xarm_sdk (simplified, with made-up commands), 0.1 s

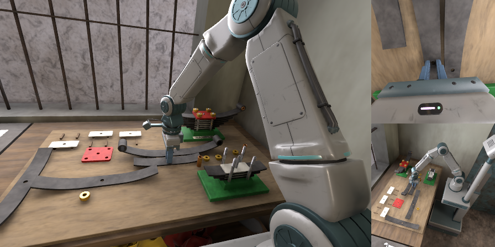R 519 133 30, 0 0 -100, 100 0 0, 16. Base. Camera -32 256 462, 86 -27 -44, -25 -96 11
arm.set_servo_cartesian([519.3, 133.0, 29.9, 179.7, -0.1, 90.2])
arm.set_gripper_position(122)
base.move(0.0, 0.0, 0.0)

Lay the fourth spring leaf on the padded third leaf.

arm.set_servo_cartesian([514.3, 132.9, 21.8, 179.9, 0.0, 90.2])
arm.set_gripper_position(118)
